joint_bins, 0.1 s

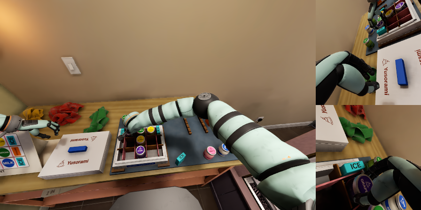R joints 85 15 -95 84 61 -61 94, 462 121 105, 0 0 -100, 87 50 0, 42, tips 13 10 105, 18 64 105, 3 64 106. L joints 77 101 -101 94 161 -52 -64, 411 456 203, 0 0 -100, -58 81 0, 15, tips 13 -25 104, 18 -53 106, 3 -54 105. Torso joints 331. Base. Camera 101 -6 645, 72 -8 -69, -10 -99 1

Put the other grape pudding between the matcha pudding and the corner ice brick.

127 128 128 127 127 129 128 86 128 128 128 128 128 128 128 128 128 128 128 128 128 128 128 128 48 128 128 128 128 128 128 128 128 128 128 128 128 128
